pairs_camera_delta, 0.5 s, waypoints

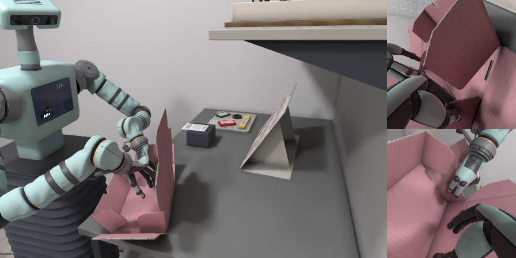R -142 185 840, 43 88 19, 34 -36 87, 44, tips 13 13 104, 17 69 106, 3 71 105. L -127 164 992, 65 68 35, -2 -44 90, 0, tips 10 -35 104, 17 -44 105, 2 -44 104. Base. Camera 578, -3 -92 -39

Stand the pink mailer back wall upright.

R: position x=-52 y=+11 z=-76 rotation rx=-8.7 ry=-8.4 rz=-14.1 grip=-1 thumb thumb_x=+0 thumb_y=-2 thumb_z=+0 index index_x=+0 index_y=-1 index_z=+0 middle middle_x=+0 middle_y=-3 middle_z=+0 | L: position x=+2 y=+8 z=+4 rotation rx=+0.4 ry=-0.7 rz=+1.0 thumb thumb_x=+9 thumb_y=-38 thumb_z=-26 index index_x=-1 index_y=+24 index_z=-14 middle middle_x=+3 middle_y=+14 middle_z=-7 | base forward=+0 left=+0 turn_left=+0.0
